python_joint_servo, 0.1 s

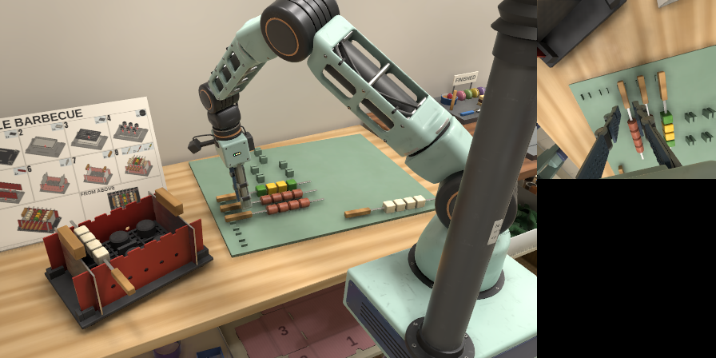R joints -40 50 -27 88 15 51 106, 540 162 917, -2 -17 -98, 100 -8 -1, 28. Torso joints 420. Base. Camera -366 534 1575, 76 -37 -53, -43 -90 1
arm.servo_j([-0.703, 0.872, -0.466, 1.540, 0.254, 0.889, 1.855])
arm.gripper.move(0.028)
torso.move(0.420)
base.move(0.000, 0.000, 0.000)

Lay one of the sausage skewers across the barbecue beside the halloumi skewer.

arm.servo_j([-0.701, 0.881, -0.463, 1.540, 0.257, 0.880, 1.854])
